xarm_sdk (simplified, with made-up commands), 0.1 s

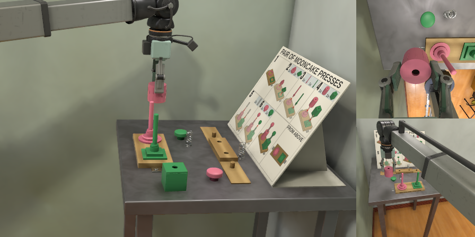R 836 337 150, 0 0 -100, 3 -100 0, 50. Camera 664 -943 512, 17 93 -33, 98 -16 7
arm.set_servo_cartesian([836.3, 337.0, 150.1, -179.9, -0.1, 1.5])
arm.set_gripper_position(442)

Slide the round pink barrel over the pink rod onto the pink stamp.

arm.set_servo_cartesian([824.5, 292.8, 183.7, -180.0, 0.1, 3.1])
arm.set_gripper_position(356)
